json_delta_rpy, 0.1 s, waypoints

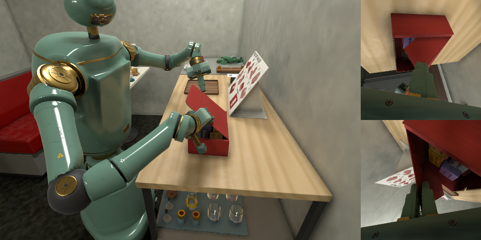R 536 -74 938, 41 83 -38, -66 -1 -75, 6. L 499 169 974, 28 -61 -74, 94 1 34, 0. Base. Camera 545 -696 1300, -16 85 -50, 99 16 -4

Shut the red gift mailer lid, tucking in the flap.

{"right": {"position": {"x": 1.5, "y": -0.7, "z": -3.2}, "rotation": {"roll": -0.3, "pitch": 1.3, "yaw": -0.1}, "grip": 0.00}, "left": {"position": {"x": -15.0, "y": -18.4, "z": 71.8}, "rotation": {"roll": 3.4, "pitch": 0.7, "yaw": 1.2}}, "base": {"forward": -0.1, "left": 0.1, "turn_left": 0.0}}
